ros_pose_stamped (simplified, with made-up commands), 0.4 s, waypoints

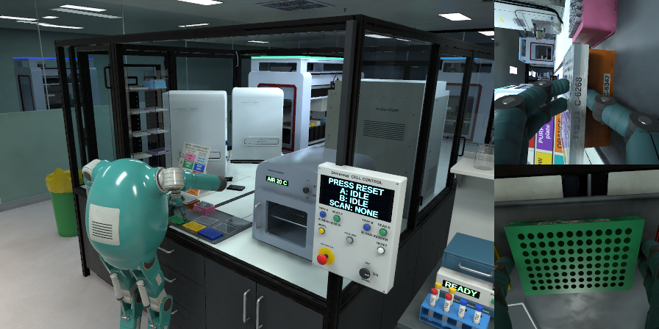R 339 -53 22, 4 0 -100, 33 94 1, 126, tips 0 -76 145, 12 75 146, -12 75 146. L 532 34 57, 75 -63 -18, -18 6 -98, 12, tips 0 14 145, 12 -14 146, -12 -16 146. Base. Camera -1442 -1201 938, 90 35 -26, 37 -93 1
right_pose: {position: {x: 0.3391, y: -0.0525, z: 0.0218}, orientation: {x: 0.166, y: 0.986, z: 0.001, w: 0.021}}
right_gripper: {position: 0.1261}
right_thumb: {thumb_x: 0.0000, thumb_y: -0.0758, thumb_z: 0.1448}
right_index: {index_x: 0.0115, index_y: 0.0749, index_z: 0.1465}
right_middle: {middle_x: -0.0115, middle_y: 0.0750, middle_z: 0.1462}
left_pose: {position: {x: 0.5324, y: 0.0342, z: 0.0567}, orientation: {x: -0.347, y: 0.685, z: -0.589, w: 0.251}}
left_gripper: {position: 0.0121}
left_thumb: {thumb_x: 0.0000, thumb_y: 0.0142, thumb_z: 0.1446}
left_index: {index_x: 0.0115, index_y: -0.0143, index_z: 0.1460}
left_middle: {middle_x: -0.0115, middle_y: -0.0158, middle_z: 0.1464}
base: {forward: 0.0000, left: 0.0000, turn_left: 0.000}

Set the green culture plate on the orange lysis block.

right_pose: {position: {x: 0.3391, y: -0.0526, z: 0.0220}, orientation: {x: 0.166, y: 0.986, z: 0.001, w: 0.021}}
right_gripper: {position: 0.1082}
right_thumb: {thumb_x: 0.0000, thumb_y: -0.0675, thumb_z: 0.1456}
right_index: {index_x: 0.0115, index_y: 0.0665, index_z: 0.1469}
right_middle: {middle_x: -0.0115, middle_y: 0.0669, middle_z: 0.1469}
left_pose: {position: {x: 0.5272, y: 0.0394, z: 0.0887}, orientation: {x: -0.354, y: 0.665, z: -0.595, w: 0.280}}
left_gripper: {position: 0.0000}
left_thumb: {thumb_x: 0.0000, thumb_y: -0.0028, thumb_z: 0.1369}
left_index: {index_x: 0.0115, index_y: 0.0000, index_z: 0.1404}
left_middle: {middle_x: -0.0115, middle_y: -0.0014, middle_z: 0.1414}
base: {forward: -0.0001, left: 0.0002, turn_left: 0.000}
